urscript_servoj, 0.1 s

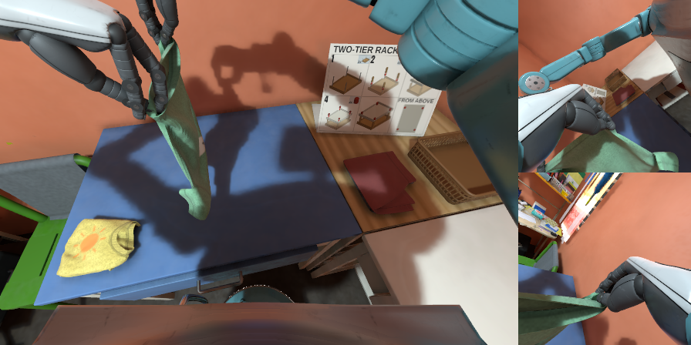R joints 116 -3 -87 59 102 -44 2, 577 183 1167, 16 30 -94, 45 83 34, 0, tips 14 44 122, 21 51 125, 4 53 124. L joints 113 66 -68 128 122 -64 -5, 359 139 1167, 6 -20 -98, -28 94 -21, 0, tips 10 -49 122, 20 -37 120, 5 -56 128. Torso joints 270. Base. Head 0 55. Camera 157 -4 1314, 57 0 -82, 0 -100 0
servoj([2.0238, -0.0504, -1.5150, 1.0224, 1.7733, -0.7635, 0.0368]) # right
rq_move(255) # right
set_thumb([0.014, 0.044, 0.122]) # right
set_index([0.021, 0.051, 0.125]) # right
set_middle([0.004, 0.053, 0.124]) # right
servoj([1.9734, 1.1602, -1.1826, 2.2281, 2.1301, -1.1219, -0.0874]) # left
rq_move(255) # left
set_thumb([0.010, -0.049, 0.122]) # left
set_index([0.020, -0.037, 0.120]) # left
set_middle([0.005, -0.056, 0.128]) # left
set_torso([0.270])
set_base([0.000, 0.000, 0.0000])
set_head([-0.0011, 0.9585])

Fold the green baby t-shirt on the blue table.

servoj([2.0209, -0.0455, -1.5124, 1.0267, 1.7747, -0.7620, 0.0319]) # right
set_thumb([0.020, 0.072, 0.107]) # right
set_index([0.019, 0.030, 0.114]) # right
set_middle([0.005, 0.042, 0.119]) # right
servoj([1.9757, 1.1523, -1.1849, 2.2248, 2.1256, -1.1230, -0.0822]) # left
set_thumb([0.019, -0.078, 0.107]) # left
set_index([0.018, -0.026, 0.113]) # left
set_middle([0.005, -0.038, 0.118]) # left
set_base([0.000, 0.000, -0.0003])
